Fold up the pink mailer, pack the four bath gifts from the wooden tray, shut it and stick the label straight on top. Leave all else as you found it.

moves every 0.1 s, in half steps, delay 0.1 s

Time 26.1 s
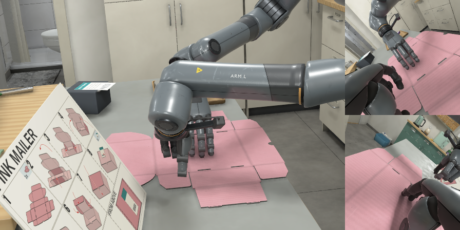C520 R514632555499600496507497400096t517483619i529606623m506609624r482607621e572566639 L499622503500599513507513401025t517482607i527425609m506456575r487460566e584563459

Rm500494503 L485520511
hold
Rm500493503
R500524506
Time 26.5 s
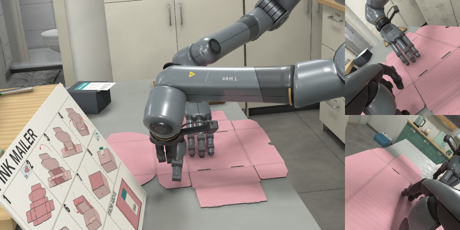C520 R514632555499600496507496400096t517483619i529606623m506609625r482607621e572566639 L497625505499599510507510401025t517482607i527425609m506456575r487460566e580563463

Rm500493502
Rm500493502
R501524507 L494504500
Rm500493502 L494506500
Rm500492502 L494504500
hold
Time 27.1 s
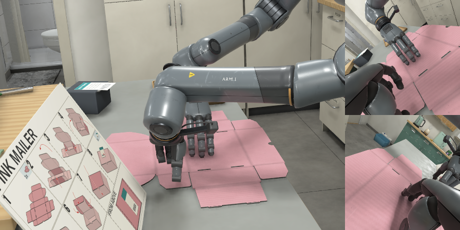C520 R514632555499600496507496400096t517483619i529606623m506608624r482607621e572566639 L497625505499599510507511401025t517482607i527425609m506456575r487460566e580563463

hold
L497518500503500500500
Rt499501500 L496532498507498499500
Rm500491502 L496534498507498499500
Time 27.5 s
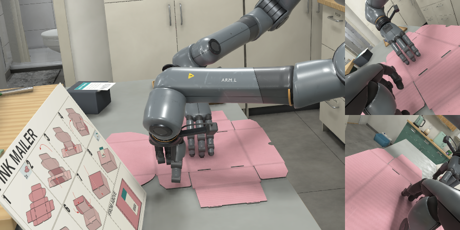C520 R514632555499600496507496400096t517483619i529606623m506608624r482607621e572566639 L496626505499599511507511401025t517482607i527425609m506456575r487460566e580563464

L496530498506500500500
L497526500
Rm500491503 L499520501
L499516501
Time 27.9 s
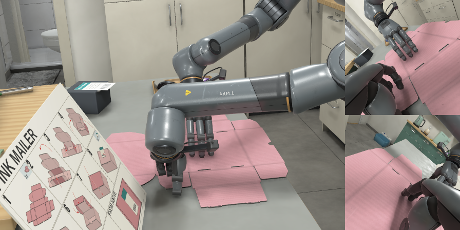C520 R514632555499600496507496400096t516483618i529606623m506608624r482607621e572566639 L496633505499599516508516402025t517482607i527425609m506456575r487460566e578564467

L497518500
Rm500490503
Lt499501502
L500516503
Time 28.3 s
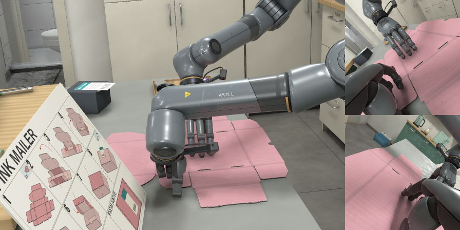C520 R514632555499600496507496400096t516483619i529606623m506608624r482607621e572566639 L496634505498599515508515401024t518481606i527425609m506456575r487460566e578564468

R500524508t501500500m500490502 Lt498502502
Rm500489502 L498516504
L497516508
L498516513500500500500t498502503
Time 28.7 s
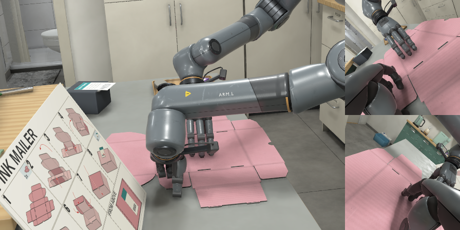C520 R514632555499600496507496400096t516483618i529606623m506608624r482607621e572566639 L496634505499599514508514401024t518482607i527425609m506456575r487460566e578564468

L497516517
Rm500489503 L497514517501500499500
L498514518501500499500
L498514518
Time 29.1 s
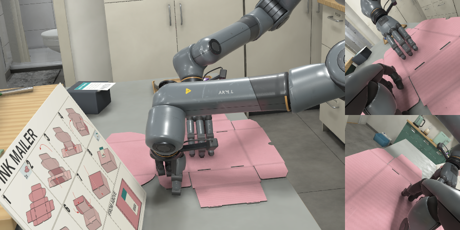C520 R514632555499600496507496400096t516483618i529606623m506608624r482607621e572566639 L496633507498599513508513401026t517483608i527425609m506456575r487460566e578564468

L498512515501502499500
L498510515t499498501
L500506514507500499500
L500502514508500500500t499496500
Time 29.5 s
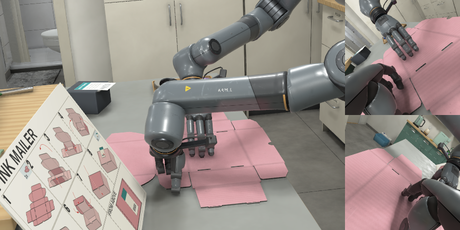C520 R514632554499600496507496400096t517483618i529606623m506607625r482607621e572566639 L495633508499599511508511401028t517486609i527425609m506456575r487460566e578564469

Rt500501501 L498500513510502499500t500495499
L497496511511502500500t500494499
L497492511511500500500t501493498
L497490511511500500500t501492498
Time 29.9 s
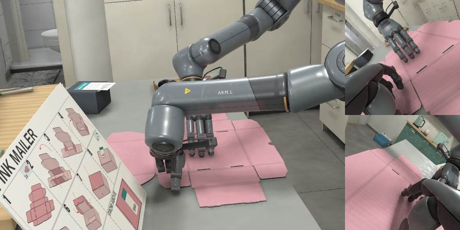C520 R514632555499600496507496400096t517482618i529606623m506606625r482607621e572566640 L496632509498599517508517402029t516486610i527425609m506456575r487460566e578565468

Rm500492502 L498494510508500500500t502492497
Rm500493502 Lt502491497
Rm500494502
Rm500495502 Lt503491497
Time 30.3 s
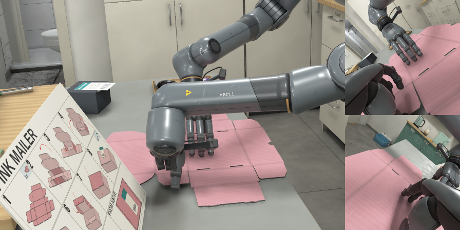C520 R514632555499600496507496400096t517482618i529606623m506604625r482607621e572566640 L495631509497598522508522403027t516485608i527425609m506456575r487460566e579565468

hold
Rm500496502
Rt499501500m500497502
L500500514504502499500
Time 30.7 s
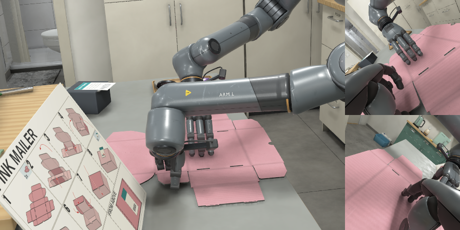C520 R514632555499600496507496400096t517482618i529606623m506604625r482607621e572566640 L495630509497598522508522403025t516483607i527425609m506456575r487460566e579565468

Rm500498502 L500496514510502499500t503493498
Rt499501501 L501490516516500499500
Rm500499502 L501488516520500501500t504493498
Rm500500502 L501488518521502499500
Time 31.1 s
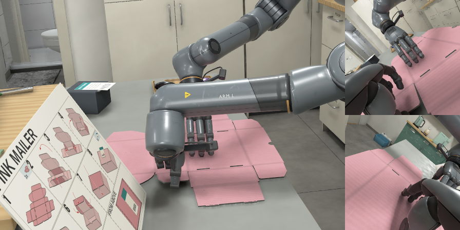C520 R514632555499600496507496400096t516482618i529606623m506604625r482607621e572566640 L495629509497596527508527404025t516482607i527425609m506456575r487460566e579565468

L501488521521502499500
Rm500501502 L499488523523500501500
L499490523521500499500t503493499
Rm500502501 L501492524518502499500t503494500
